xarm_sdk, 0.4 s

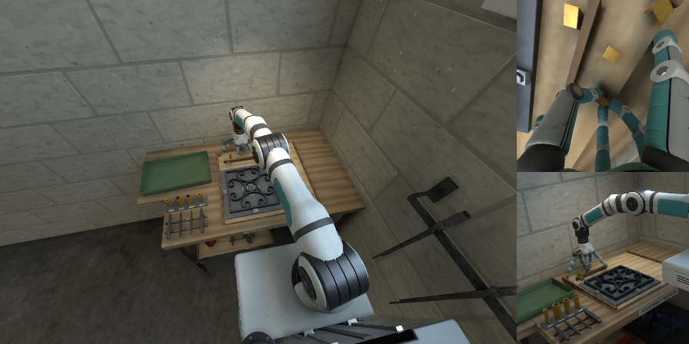R 788 130 36, 0 0 -100, 88 -48 0, 18, tips 0 -17 146, 102 -33 138, 10 14 146, -10 14 146, -102 -33 138. Base. Camera 17 174 854, 59 -11 -80, -18 -98 0
arm.set_servo_cartesian([788.4, 129.7, 36.4, -179.8, 0.0, 61.1])
arm.set_gripper_position(98)
arm.move_thumb(0.0, -16.6, 146.0)
arm.move_index(101.7, -32.7, 138.3)
arm.move_middle(10.3, 14.2, 145.9)
arm.move_ring(-10.2, 14.0, 146.0)
arm.move_little(-102.2, -33.3, 138.0)
base.move(0.0, 0.0, 0.0)

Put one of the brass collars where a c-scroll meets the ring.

arm.set_servo_cartesian([782.5, 129.5, 68.3, -179.9, 0.0, 62.1])
arm.set_gripper_position(19)
arm.move_thumb(0.0, -14.0, 144.8)
arm.move_index(101.5, -32.6, 138.4)
arm.move_middle(9.2, 12.0, 144.9)
arm.move_ring(-8.9, 12.0, 144.9)
arm.move_little(-102.6, -33.1, 137.4)
